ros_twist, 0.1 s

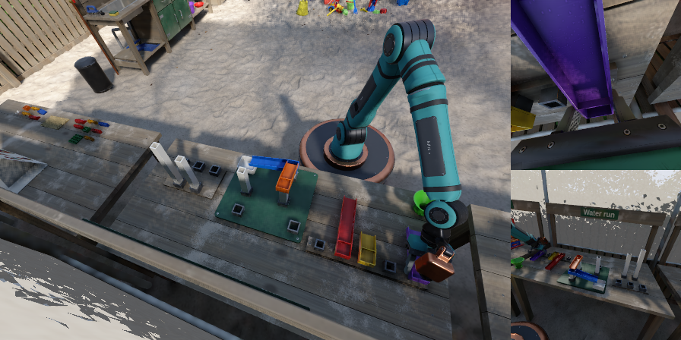R 771 309 41, 60 3 -80, -6 100 0, 50. Camera 1101 -25 893, -50 -31 -81, -40 91 -11

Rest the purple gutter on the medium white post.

twist: {linear: {x: -0.003, y: -0.004, z: 0.064}, angular: {x: 0.00, y: 0.00, z: 0.00}}
gripper: {position: 0.038}
